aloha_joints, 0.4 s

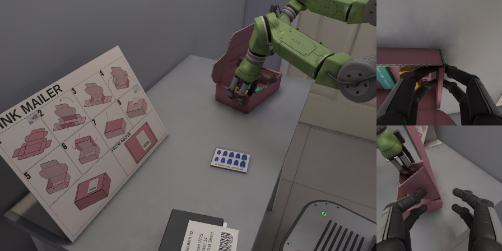R joints 15 -12 76 27 86 -107 36, 563 -126 130, 24 75 -61, 95 -31 0, 51, tips 19 -32 146, 18 35 147, -18 35 147, -18 -34 147. L joints -15 -26 68 58 28 -107 -43, 497 112 48, 23 6 -97, 2 100 7, 3, tips 18 10 146, 18 -9 145, -18 -9 145, -18 10 145. Torso joints 719. Base. Camera 62 924 612, 50 -62 -60, -78 -63 0
[-0.270, -0.454, 1.189, 1.014, 0.480, -1.871, -0.746, 0.02, 0.018, 0.010, 0.146, 0.018, -0.009, 0.145, -0.018, -0.009, 0.145, -0.018, 0.010, 0.145, 0.268, -0.207, 1.321, 0.465, 1.502, -1.868, 0.625, 0.40, 0.019, -0.032, 0.146, 0.018, 0.035, 0.147, -0.018, 0.035, 0.147, -0.018, -0.034, 0.147, 0.719, 0.000, 0.000, 0.000]

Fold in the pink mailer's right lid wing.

[-0.272, -0.451, 1.181, 1.009, 0.476, -1.863, -0.743, 0.00, 0.019, -0.015, 0.131, 0.018, 0.023, 0.125, -0.018, 0.023, 0.125, -0.018, -0.024, 0.124, 0.179, -0.051, 1.202, 0.388, 1.503, -1.865, 0.580, 0.45, 0.019, -0.038, 0.147, 0.018, 0.035, 0.147, -0.018, 0.035, 0.147, -0.018, -0.035, 0.147, 0.719, 0.000, 0.000, 0.000]
